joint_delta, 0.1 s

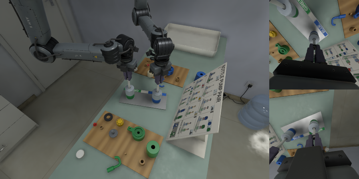R joints -19 10 -37 115 -49 -95 157, 178 -33 190, 0 0 -100, -94 -35 0, 10. L joints -7 4 -31 104 -9 -96 19, 324 53 190, 0 0 -100, 36 93 0, 10. Torso joints 689. Base. Camera 595 -400 724, -46 46 -76, 73 68 -4

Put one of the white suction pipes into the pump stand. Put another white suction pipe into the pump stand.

R502501498498501502502490 L500500500499501502501490 B500500500
